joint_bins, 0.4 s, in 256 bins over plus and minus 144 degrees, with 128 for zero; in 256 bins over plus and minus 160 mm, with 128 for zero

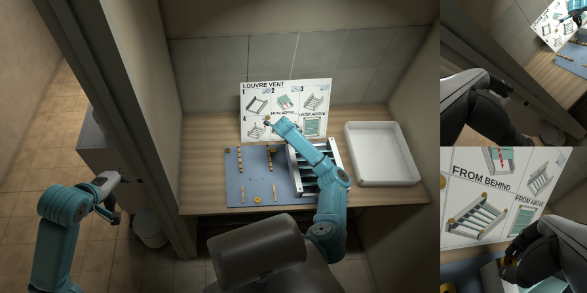R joints 61 51 -32 85 23 -108 81, 558 -519 98, 0 0 -100, 19 -98 0, 18, tips 15 30 124, 21 63 125, 4 63 124. L joints 141 44 -65 85 108 -106 20, 434 217 509, 0 0 -100, -82 57 0, 96, tips 15 12 123, 21 -106 124, 4 -106 125. Torso joints 225. Base. Camera 1 135 1216, 51 -26 -82, -51 -86 -4

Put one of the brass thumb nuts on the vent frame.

128 128 128 128 128 128 128 62 127 117 130 129 135 130 128 133 129 128 128 128 128 128 128 128 255 128 128 128 128 128 128 128 128 128 128 128 128 128
